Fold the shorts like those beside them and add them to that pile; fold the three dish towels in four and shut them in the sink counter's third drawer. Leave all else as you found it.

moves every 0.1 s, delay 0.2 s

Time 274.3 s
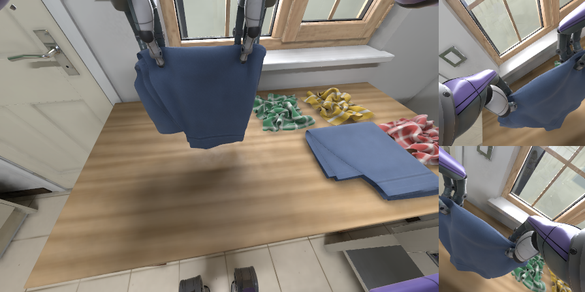C549 R499533336492600496468502595003t519540623i524558626m504558625r487554623e580514307 L458533325509600500521498402001t516458622i519441625m504442625r487446622e401519267 E484549

E367454
E388461
E421472
hold
hold
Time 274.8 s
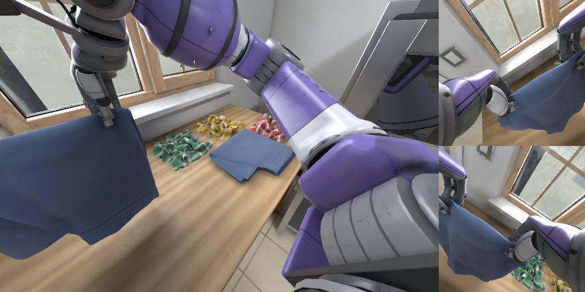C536 R436537313497600492417502556003t519540623i524558626m504558625r487554623e518519339 L410537279507600505576498435001t516458622i519441625m504442625r487446622e399524198 E447536

hold
hold
hold
hold
hold
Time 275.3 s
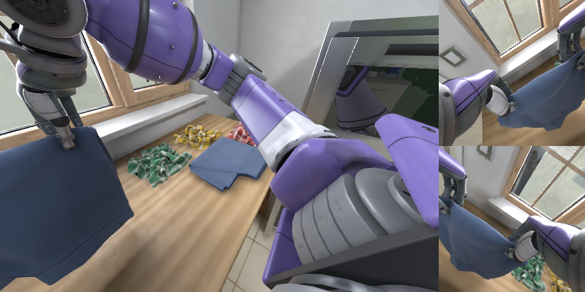C534 R430538308497600492413502550003t519540623i524558626m504558625r487554623e510519340 L407538273507600506580498440001t516458622i519440625m504442625r487446622e401524191 E443534

hold
hold
hold
hold
hold
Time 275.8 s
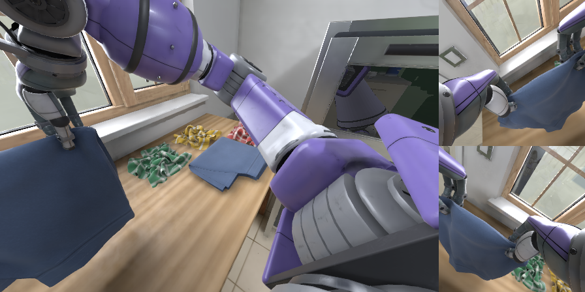C534 R430538308497600492413502550003t519540623i524558626m504558625r487554623e510519340 L407538273507600506580498440001t516458622i519440625m504442625r487446622e401524191 E443534

hold
hold
hold
hold
hold
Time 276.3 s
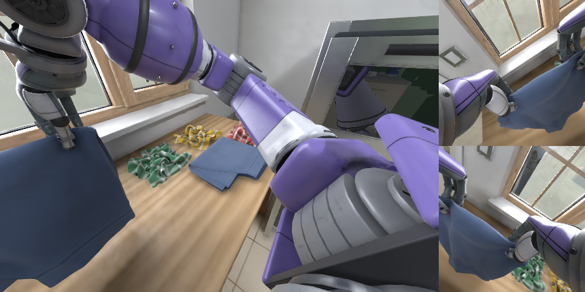C534 R430538308497600492413502550003t519540623i524558626m504558625r487554623e510519340 L407538273507600506580498440001t516458622i519440625m504442625r487446622e401524191 E443534

hold
hold
hold
Lt503477489
hold
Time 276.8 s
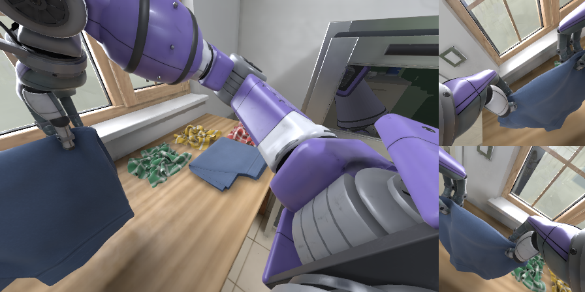C534 R430538308497600492413502550003t519540623i524558626m504558625r487554623e510519340 L407538273507600506580498440001t516458622i519440625m504442625r487446622e401524191 E443534

hold
Lm501508496
hold
hold
hold
hold
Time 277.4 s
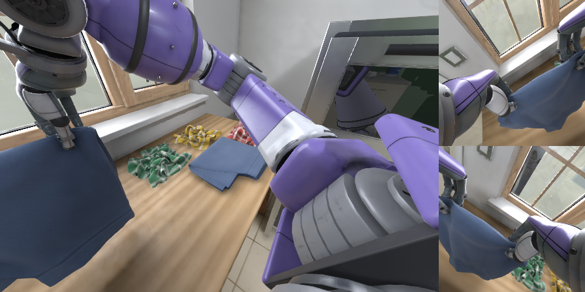C534 R430538308497600492413502550003t519540623i524558626m504558625r487554623e510519340 L407538273507600506580498440001t516458622i519440625m504442625r487446622e401524191 E443534

R500492500 L500493500e502489499
R500486500 L500486500e503482497
R500488500 L500488499e503484497
Le501496500
hold
L500500500
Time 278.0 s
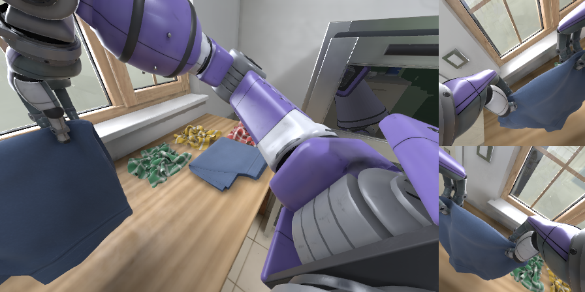C534 R430534308497600492413502550003t519540623i524558626m504558625r487554623e509518339 L407534272507600506580498441001t516458622i519440625m504442625r487446622e402519190 E443534

hold
hold
hold
hold
B499500498
B497499490
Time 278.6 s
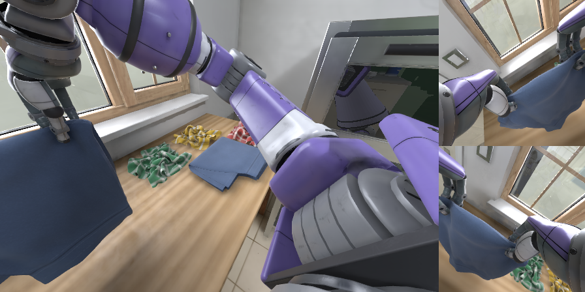C534 R430534308497600492413502550003t519540623i524558626m504558625r487554623e509518339 L407534272507600506580498440001t516458622i519440625m504442625r487446622e402519190 E443534

B494499476
B490498461
B487498448
B484497438
B482497431
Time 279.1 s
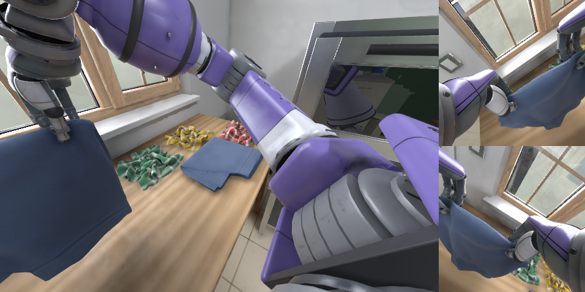C534 R430534308497600492413502550003t519540623i524558626m504558625r487554623e513518339 L407534272507600506580498440001t516458622i519440625m504442625r487446622e403519193 E443534

B480497426
B481497425
B481497425
B482497428
B483497437
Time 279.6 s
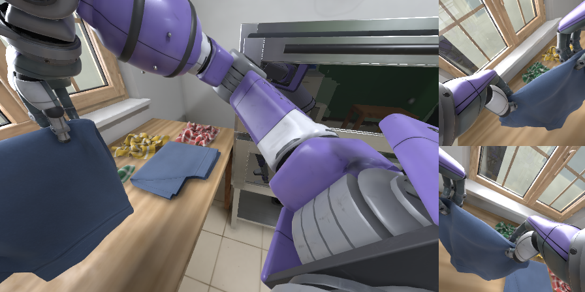C534 R430534308497600492413501550003t518540623i524558626m504558625r487554623e510518339 L407534272507600506580498441001t517458622i519440625m504442625r487446622e402519191 E443534

B486497445
B490498459
B493499472
B496499486
hold
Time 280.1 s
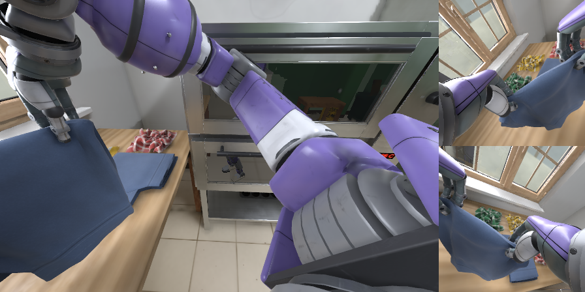C534 R430534308497600492413501550003t518540623i524558626m504558625r487554623e510518339 L407534272506600506580498441001t517457622i519440625m504442625r487446622e402519191 E443534

hold
Lr500501500
hold
hold
hold
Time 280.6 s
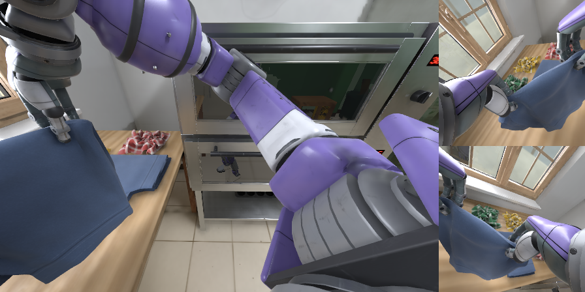C534 R430534308497600492413502550003t518540623i524558626m504558625r487554623e510518339 L407534272507600506580498441001t517457622i519440625m504442625r487447622e402519190 E443534

R500500500 L500500500
hold
hold
hold
hold
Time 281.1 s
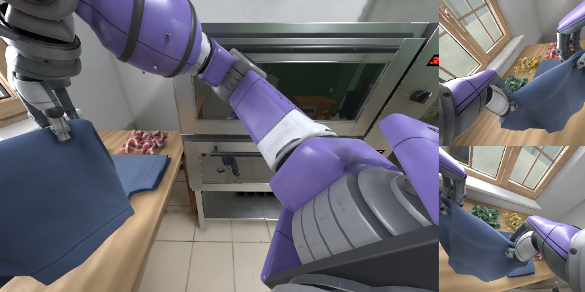C534 R430534308497600492413502550003t518540623i524558626m504558625r487554623e509518339 L407534272507600506580498441001t517457622i519440625m504442625r487447622e402520191 E443534

hold
hold
R500500506500499499500 L502500504500499499500
R500500512500497498500 L505500509500497498500
R501500517500495497500 L507500513500495497500
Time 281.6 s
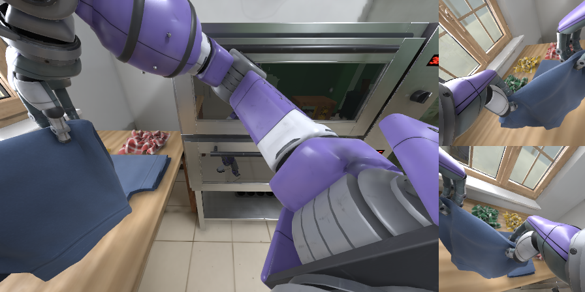C534 R430534309498600492413502549003t518540623i524558626m504558625r487554623e510518339 L407534273507600506581498441001t517457622i519440625m504442625r487447622e402519191 E443534

R501500520501495497500 L508500515500495497500e504490514
R500500522501494496500 L509500517500494496500e505487513
R500500524501494496500 L511500519501493496500e506488517
R500500526501493496500 L511500521501493495500
R500500528501492495500t501526488 L512500523500493495500
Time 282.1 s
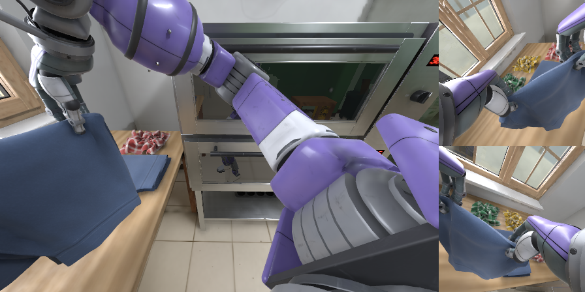C534 R430534319504600493409507541003t518540623i524558626m504558625r487554623e512519340 L411534280512599507585493449001t517458622i519440625m504442625r487447622e404515199 E443534

R500501529501492495500 L513501524500492495500
R500501529501492495500 L513501524500492495500
R500501529501492495500 L513500524501492495500e511491523
R500500528502492495500 L514500525501492494500e513486520
R500500528502492495500 L514500525501492495500e515483519
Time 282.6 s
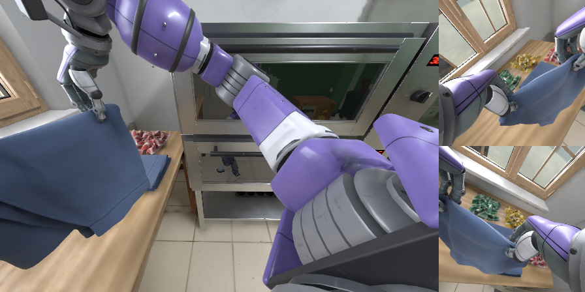C534 R431535334514599495405515528003t518540623i524558626m504558625r487554623e511520340 L418535293520597509591485461001t517458622i519440625m504442625r487447622e409512213 E443534

R500500527501492495500 L513501524501492495500e516484520
R500500525501493495500 L512500523501493495500
R500501523502494495500 L511500521500493495500
R499500521502494496500 L510500520500494496500
R500500519501494497500 L509500517501494497500
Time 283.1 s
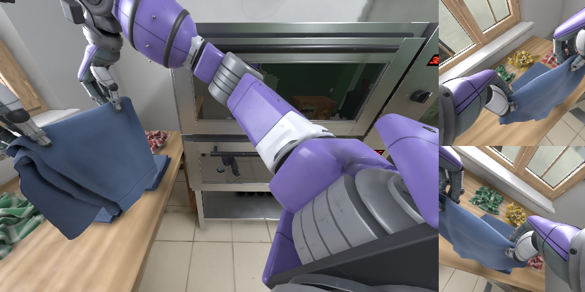C534 R431535349525597500404524514003t518540624i524558626m504558625r487554623e506518338 L426535307529595514594475475001t516458622i519440625m504442625r487447622e417506224 E443534

R500500515501495497500 L508500514501495497500
R500500512501496497500 L506500512501496497500
R499500507 L503500507
hold
hold
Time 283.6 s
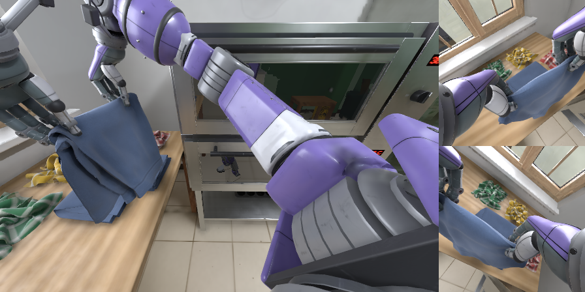C534 R431535357529596503405529507003t518540624i524558626m504558625r487554623e501516336 L429535314533593517594470482001t516458622i519440625m504442625r487447622e422507231 E443534

hold
hold
hold
hold
R499499500
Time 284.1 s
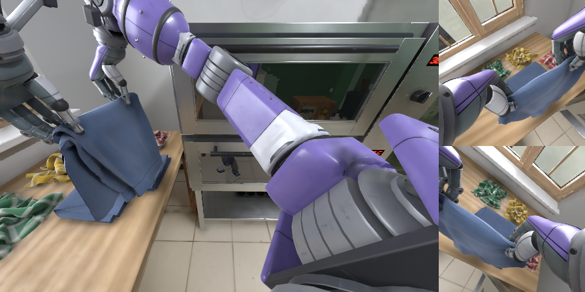C534 R431535357529596503405529507003t518540624i524558626m504558625r487554623e501516336 L429535314532593517594471482001t516458622i519440625m504442625r487447622e422507231 E443534

hold
L500499500
hold
hold
hold
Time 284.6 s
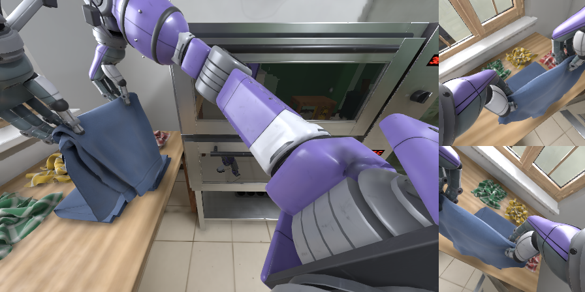C534 R431535357529596503405529507003t518540624i524558626m504558625r487554623e501516336 L429535314532593517594471482001t516458622i519441625m504442625r487447622e422507231 E443534

hold
hold
E507500
E528500
E557500
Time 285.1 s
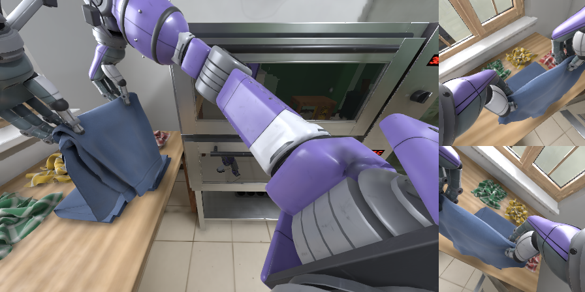C534 R433535358529596503405529508003t518540624i524558626m504558625r487554623e502516335 L431535315533593517594471481001t516458622i519441625m504442625r487447622e422507232 E443534

E580500
E582500
E562500
hold
hold
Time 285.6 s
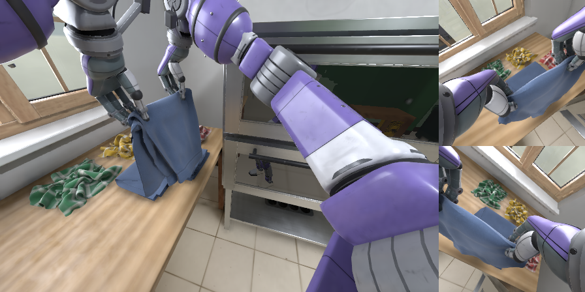C534 R478535372528596493413529539003t518540624i524558626m504558625r487554623e537516328 L462535333536593505582471451001t516458622i519441625m504442625r487447622e427507257 E463534

hold
hold
hold
hold
R504500504 L503500504e506494501
R507501508 L506501509e511494503
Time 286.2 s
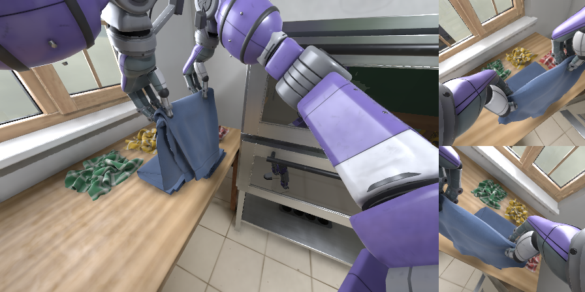C534 R486535373528596491415529543003t518540624i524558626m504558625r487554623e542516326 L468535335537593503579471447001t516458622i519441625m504442625r487447622e429507261 E466534

R509502511 L508501511e515494506
R508502512 L509501511e515495505
R508501511 L508501511e515496505
R508501511 L508501511e516497506
R508501512 L508501511e517497506
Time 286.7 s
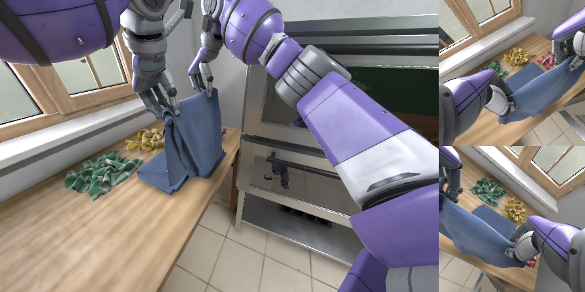C534 R490536378528596491415529543003t518540624i524558626m504558625r487554623e542516326 L472536340536593503579470447001t516458622i519441625m504442625r487447622e436504263 E466534

R508501512 L508501511e517496505
R508501511 L507501511
R507501510 L508501510
R505504506 L505504506
R503506502 L502506502
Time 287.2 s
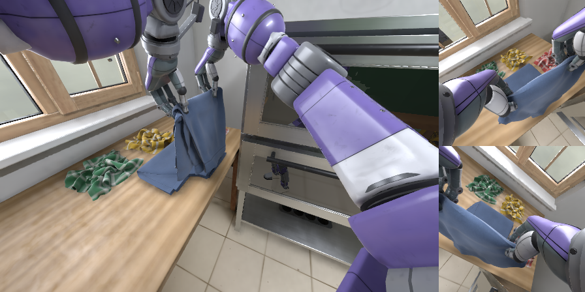C534 R494537385528596491415529543003t518540624i524558626m504558625r487554623e539515326 L476537346537593503579470447001t516458622i519441625m504442625r487447622e445504265 E466534

R501507500 L500507500
R500507499 L500507499
R500507499 L501507499
R501508500 L501507499
R501507500 L500507500
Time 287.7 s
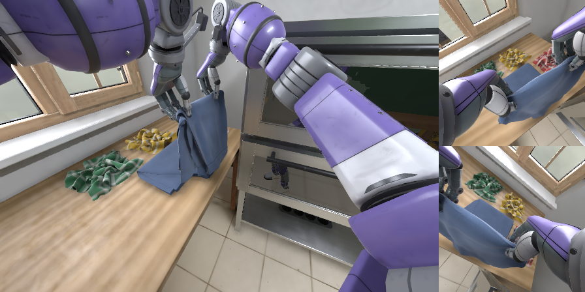C534 R495541385528596491415529543003t518540624i524558626m504558625r487554623e541517327 L477541346536593503579471447001t516458622i519441625m504442625r487447622e444505266 E466534

R500507500 L499507500
R497507501 L497507501
R495508502 L495507502
R493508502 L494508503
R493507503 L493508503
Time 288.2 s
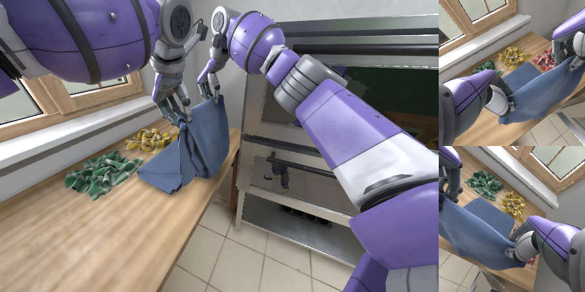C534 R494545385528596491415529543003t518540624i524558626m504558625r487554623e542520327 L475545347537593503579471447001t516458622i519441625m504442625r487447622e442507266 E466534

R494507503 L493507503
R494508503 L493507502
R493508503 L493508503
R492508503 L492508504
R492508504 L492507504
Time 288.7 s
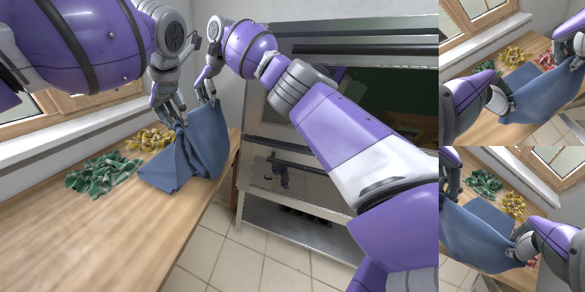C534 R490549387528596491415529543003t518540624i524558626m504558625r487554623e538521327 L472550349537593503579471447001t516458622i519441625m504442625r487447622e440510267 E466534

R492508504 L492508503
R492508504 L492508503
R492508504 L492508503
R492508503 L492507504
R493507503 L492507504
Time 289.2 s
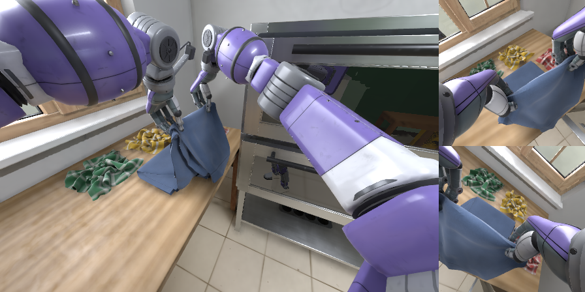C534 R486553389528596491415529543003t518540624i524558626m504558625r487554623e532522327 L468553350537593503579470447001t516458622i519441625m504442625r487447622e438513267 E466534

R495504502 L495505502
R498501501
hold
hold
hold
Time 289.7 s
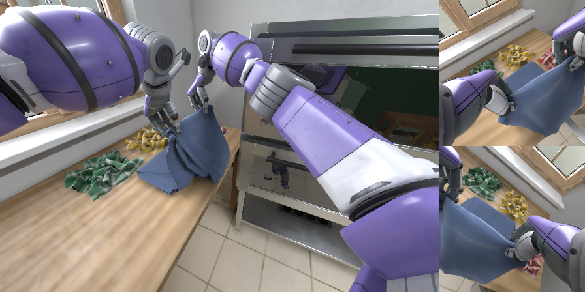C534 R484555390528596491415529543003t518540624i524558626m504558625r487554623e529522326 L466556351537593503579471447001t516458622i519441625m504442625r487447622e438514267 E466534

hold
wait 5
R502495499 L502494499
R503489499 L503489498
R504486498 L504487498
R504487498 L504487498
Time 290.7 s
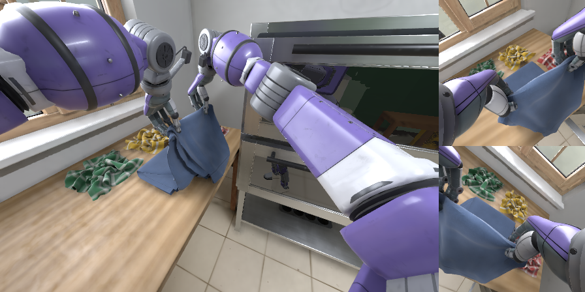C534 R485553390528596491415529543003t518540624i524558626m504558625r487554623e530521326 L467553351536593503579471447001t516458622i519441625m504442625r487447622e438513267 E466534

R504487498 L504487498
R504487498 L503487498
R503487498 L503487498
R504487498 L504487498
R504487498 L504486498
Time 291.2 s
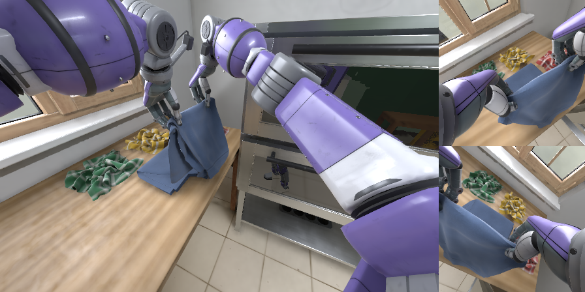C534 R487547389528596491415529543003t518540624i524558626m504558625r487554623e530518326 L469547350536593503579471447001t516458622i519441625m504442625r487447622e441510267 E466534

R504488498 L504487498
R502492498
L501497499
hold
L499499500
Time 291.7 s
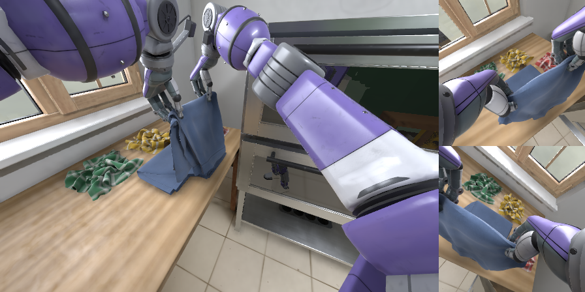C534 R488542388528596491415529543003t518540624i524558626m504558625r487554623e530515325 L470542349536593503579471447001t516458622i519441625m504442625r487447622e443508267 E466534

hold
hold
hold
hold
hold
